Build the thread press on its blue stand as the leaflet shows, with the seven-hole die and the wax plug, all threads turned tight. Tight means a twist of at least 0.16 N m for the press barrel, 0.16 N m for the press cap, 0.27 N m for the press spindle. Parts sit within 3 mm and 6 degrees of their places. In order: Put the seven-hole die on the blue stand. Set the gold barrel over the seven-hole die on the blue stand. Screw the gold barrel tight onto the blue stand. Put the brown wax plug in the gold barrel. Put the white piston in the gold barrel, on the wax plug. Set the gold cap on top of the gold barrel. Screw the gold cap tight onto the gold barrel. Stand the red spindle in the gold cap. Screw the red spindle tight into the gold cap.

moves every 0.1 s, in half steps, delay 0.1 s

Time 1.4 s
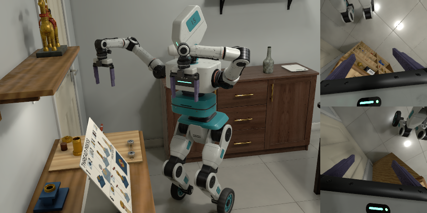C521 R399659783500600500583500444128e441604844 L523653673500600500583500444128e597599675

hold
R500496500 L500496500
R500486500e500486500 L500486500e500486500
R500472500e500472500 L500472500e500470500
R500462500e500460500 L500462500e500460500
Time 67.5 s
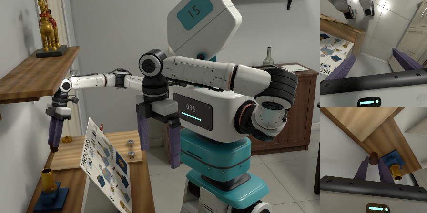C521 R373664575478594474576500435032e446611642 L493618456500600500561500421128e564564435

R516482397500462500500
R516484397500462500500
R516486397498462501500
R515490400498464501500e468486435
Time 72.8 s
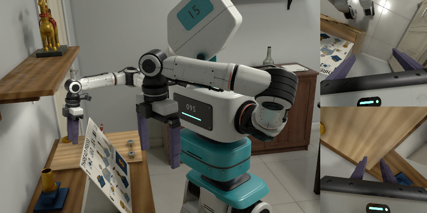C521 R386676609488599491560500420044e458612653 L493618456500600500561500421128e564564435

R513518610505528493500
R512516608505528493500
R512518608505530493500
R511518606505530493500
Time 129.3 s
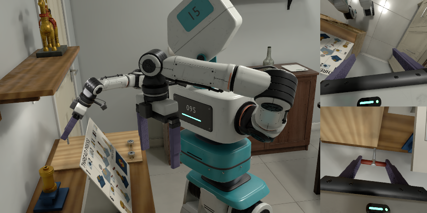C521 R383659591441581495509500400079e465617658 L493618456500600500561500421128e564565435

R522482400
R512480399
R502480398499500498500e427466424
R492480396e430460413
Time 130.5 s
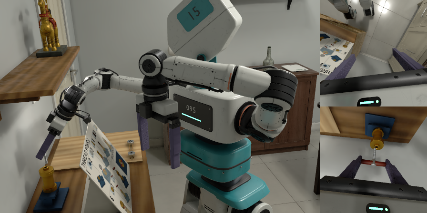C521 R378650534442581497506500400079e430601610 L493618456500600500561500421128e564565435

hold
hold
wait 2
R503502501
R503506501
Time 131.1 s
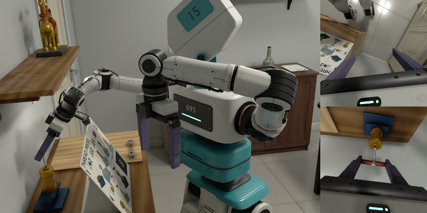C521 R377651533442581496506500400079e429602609 L493618456500600500561500421128e564565435

R501508502
R500508500
R500506500
R500506500
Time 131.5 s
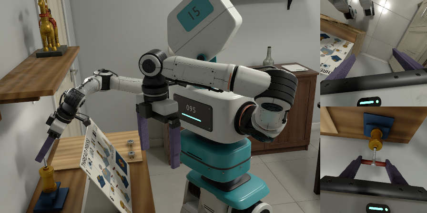C521 R377652533442581497506500400079e429602609 L493618456500600500561500421128e564565435

R500506500
R500506500
R500506500
R500506500
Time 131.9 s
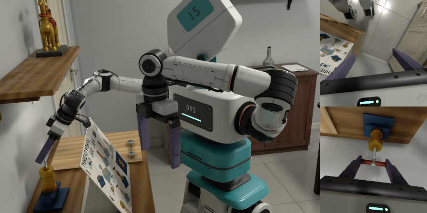C521 R377654533441581496506500400080e429603609 L493618456500600500561500421128e564565435

hold
hold
R502504503500522500500e495490475
R503504505500548500500
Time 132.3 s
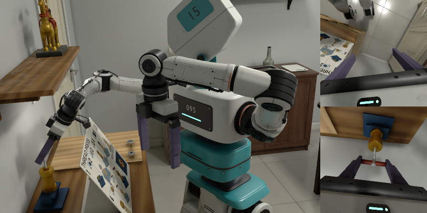C521 R377654533441581497504500400079e429603609 L493618456500600500561500421128e564565435

R503504505500576500500
R504504507500588500500
R505504504500560500500
R505504502500522500500
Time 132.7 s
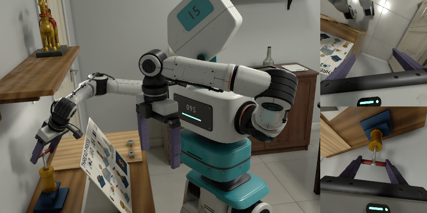C521 R377654534448581529452500412079e427601591 L493618456500600500561500421128e564565435

Re502494495
hold
hold
R500500500500500500500
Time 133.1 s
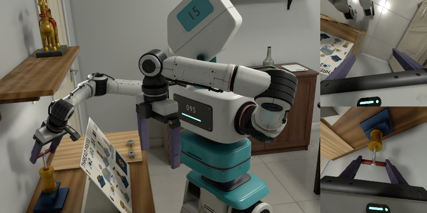C521 R377654534449581530448500414079e427601587 L493618456500600500561500421128e564565435

hold
hold
hold
R500500500500500500517
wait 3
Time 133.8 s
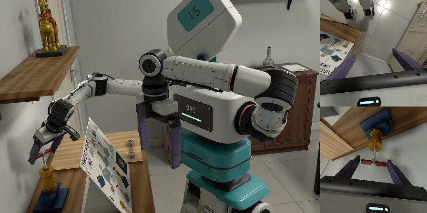C521 R377654534450581530448500414096e427601587 L493618456500600500561500421128e564565435

R502500499
R514498492500486500500
R530498481500466500500
R541498470500458500500
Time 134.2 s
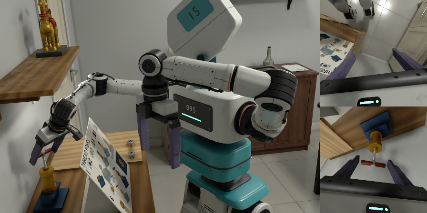C521 R379654533447581526455500411096e427601588 L493618456500600500561500421128e564565435

R546500463499458498500
R536500450501458497500
R519500439501456497500
R496502436501456497500e501496493
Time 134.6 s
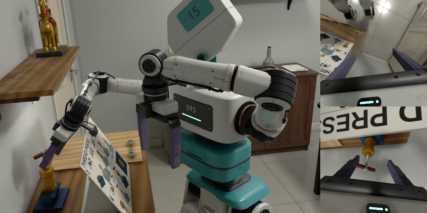C521 R388654523442581508487500401096e427601593 L493618456500600500561500421128e564565435

R474502441499458498500e500500496
R458500457499472498500e500502496
R448500477499488498500
R442500496
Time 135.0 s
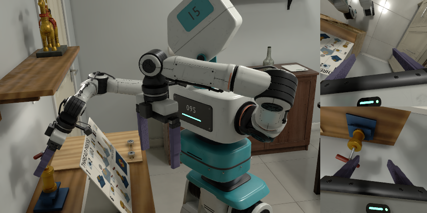C521 R381654512443582493512501401096e427601592 L493618456500600500561500421128e564565435

R442500514499500498500
R453500538
R471500555
R499502560500498500500
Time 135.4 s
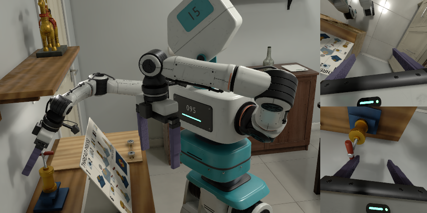C521 R371654517445583493513500401095e427602593 L493618456500600500561500421128e564565435

R526502559502500499500
R547504543e508496546
R558504522501502497500e506492527
R564504499
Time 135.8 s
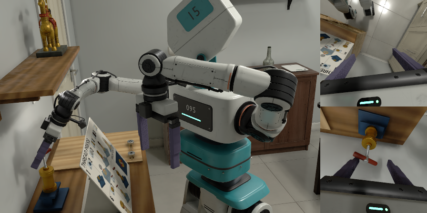C521 R377654527445583493513500401096e428603605 L493617456500600500561500421128e564565435

R559502478
R542502456
R519502439
R491502439
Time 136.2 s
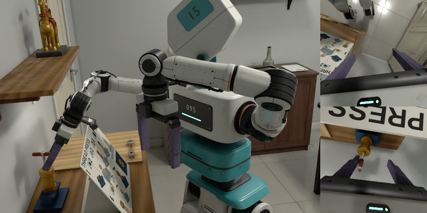C521 R387655521445583494512500401097e428602602 L493618456500600500561500421128e564565435

R466500448
R449498467e499496466
R441496485
R440496508
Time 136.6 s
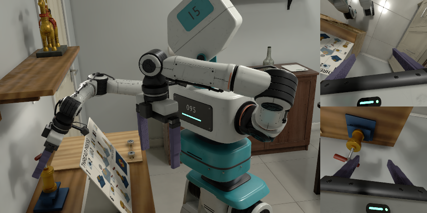C521 R380655512446584494512500401096e427602591 L493617456500600500561500421128e564565435

R443500530
R464502550
R491502562
R519502563
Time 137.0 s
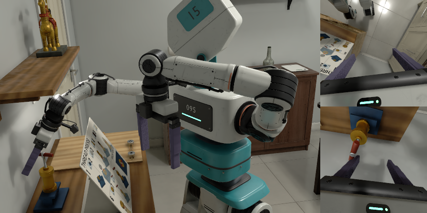C521 R370655518446584493513500401095e427603594 L493618456500600500561500421128e564565435

R541504548e509498557
R556506526
R564506508
R560504485
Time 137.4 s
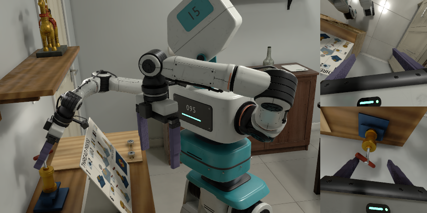C521 R379655527445583493513500401096e428603605 L493618456500600500561500421128e564565435

R550502463
R526500444
R500500438
R473500444e496492445
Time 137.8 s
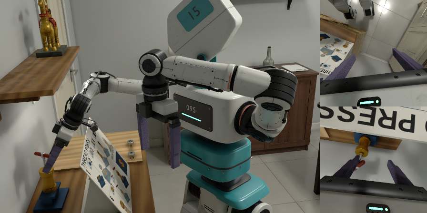C521 R387656519445584494512500401097e428602600 L493617456500600500561500421128e564565435

R452498460
R441498480
R437498499
R445498524
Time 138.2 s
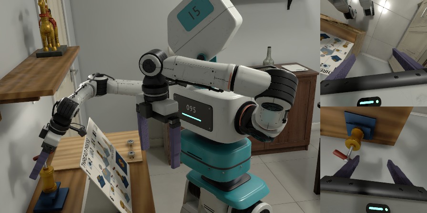C521 R377656512446584494512500401096e427602590 L493618456500600500561500421128e564565435

R456500545
R482502558
R510504563
R535504554e508500560
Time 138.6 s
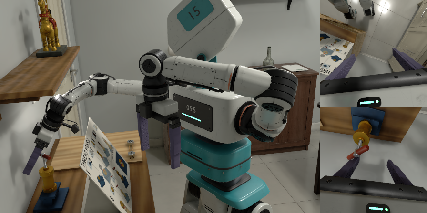C521 R371655521445583493513500401095e427603597 L493618456500600500561500421128e564565435

R552504535e508494543
R562506513
R563504494
R551504469
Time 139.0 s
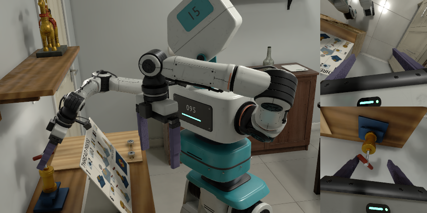C521 R382656527445583493513500401096e428603606 L493618456500600500561500421128e564565435

R535502448
R510502440
R482500439
R458498455
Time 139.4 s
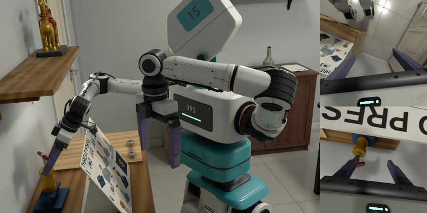C521 R387657517446584494512501401097e427602598 L493618456500600500561500421128e564565435

R446498473e499496470
R440498495
R440498515
R458500540500484500500
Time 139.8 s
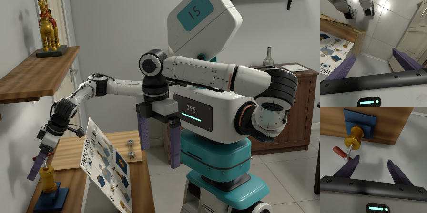C521 R375657512446584493512500401096e427602590 L493618456500600500561500421128e564565435

R487500558500468500500
R520502564501460502500
R549504559501458502500
R569506546500458500500
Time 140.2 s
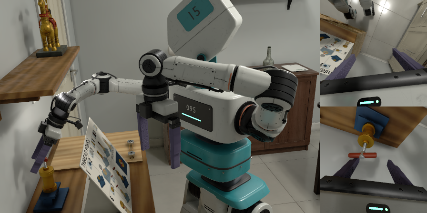C521 R375656523448583481535500406096e428605606 L493618456500600500561500421128e564565435

R579506534501458497500e531504584
R575504506501472497500e518500545
R563502478e500498500
R544504459501498497500
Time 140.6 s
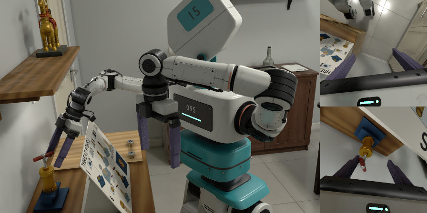C521 R390657528454583469557500418096e434606623 L493617456500600500561500421128e564565435

R523502455
R506498462
R498496471
R497496483
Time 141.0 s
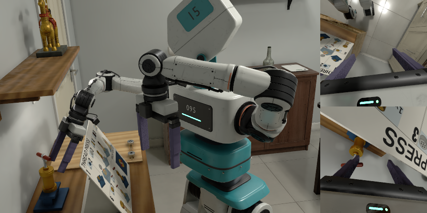C521 R394658520455584469557500418096e431605616 L493618456500600500561500421128e564565435

hold
R499498498
hold
Re500490500 Le502490495
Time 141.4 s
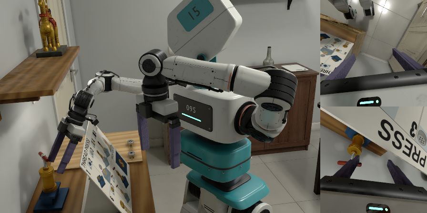C521 R394657519456584469557500418096e430605614 L493617456500600500561500421128e564565435

R500498504
R501500511501498502500
R492502527501498502500
R477500541500496500500
